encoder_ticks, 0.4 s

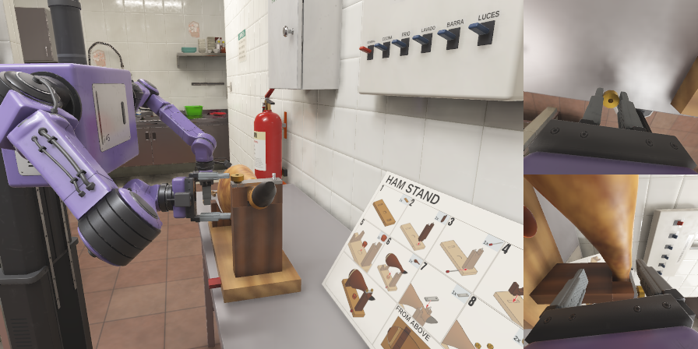R joints 52 33 69 131 -99 134 -52, 396 -56 207, 100 2 -1, 0 16 99, 87. L joints 62 100 79 130 48 69 29, 290 394 46, 0 0 -100, 20 -98 0, 28. Torso joints 820. Base. Camera 460 -861 469, 3 97 -25, 100 -3 -1
2643,2425,2834,3537,922,3575,1458,87,2752,3182,2952,3526,2592,2828,2383,28,820,0,0,2048

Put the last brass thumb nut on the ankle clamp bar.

2644,2425,2835,3539,923,3575,1456,87,2786,3151,3129,3614,2603,3098,2307,19,819,0,0,2048
